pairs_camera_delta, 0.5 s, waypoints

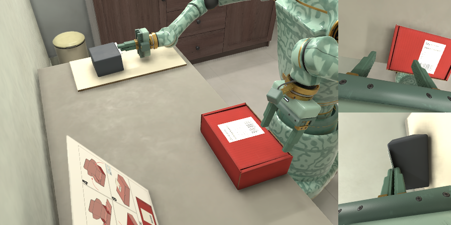R -200 -268 1257, -93 26 -25, 3 76 65, 3. L 259 53 736, -17 79 59, -34 -61 72, 80. Base. Camera 703, -3 -75 -66

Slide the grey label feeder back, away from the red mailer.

R: position x=-1 y=+1 z=+2 rotation rx=+0.1 ry=+0.7 rz=-0.1 grip=-3 | L: position x=+1 y=+0 z=+0 rotation rx=-0.3 ry=+0.1 rz=-0.1 | base forward=+0 left=+0 turn_left=+0.0
